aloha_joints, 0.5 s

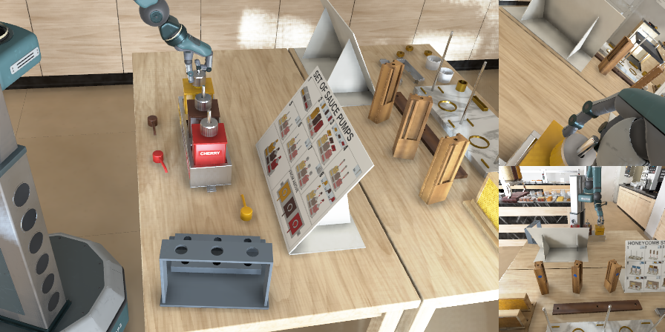R joints 59 37 119 -14 7, 352 -441 974, 7 3 -100, 43 -90 0, 13, tips -5 27 124, 34 65 125, 6 45 70. Torso joints 759. Base. Camera -873 -885 1723, 75 16 -64, 27 -96 7
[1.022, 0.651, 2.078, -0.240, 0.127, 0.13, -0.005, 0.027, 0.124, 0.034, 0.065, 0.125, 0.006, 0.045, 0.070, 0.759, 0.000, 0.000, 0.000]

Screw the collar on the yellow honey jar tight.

[1.022, 0.650, 2.079, -0.240, 0.127, 0.09, 0.010, 0.030, 0.123, 0.022, 0.062, 0.123, 0.006, 0.045, 0.069, 0.759, 0.000, 0.000, 0.000]
